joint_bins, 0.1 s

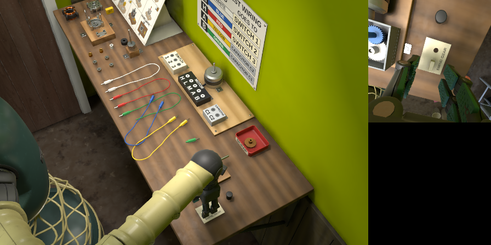R joints 148 54 34 107 -62 -78 23, 679 -394 72, 0 0 -100, 19 -98 0, 48. Torso joints 400. Camera 472 -914 1246, 17 57 -80, 95 -31 -2

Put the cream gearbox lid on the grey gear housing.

128 128 128 128 128 128 128 109 128
